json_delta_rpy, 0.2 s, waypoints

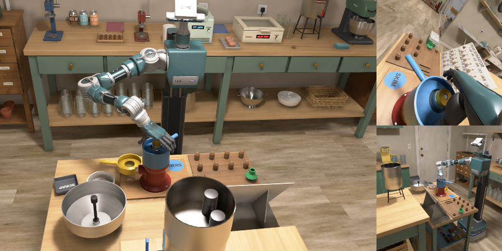R 507 -170 220, 1 0 -100, 34 94 0, 96, tips 15 -29 112, 21 123 112, 4 124 113, -12 123 111, -29 118 92. Base. Camera 1783 -324 1209, -81 18 -56, 17 98 8

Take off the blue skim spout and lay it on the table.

{"arm": {"position": {"x": 0.1, "y": 0.0, "z": -5.6}, "thumb": {"thumb_x": -0.1, "thumb_y": 2.2, "thumb_z": 2.6}, "index": {"index_x": 0.0, "index_y": -3.0, "index_z": 3.3}, "middle": {"middle_x": 0.0, "middle_y": -3.9, "middle_z": 4.2}, "ring": {"ring_x": 0.0, "ring_y": -6.0, "ring_z": 4.0}, "little": {"little_x": 0.0, "little_y": -5.0, "little_z": 5.0}}, "base": {"forward": 0.0, "left": 0.1, "turn_left": 0.0}}
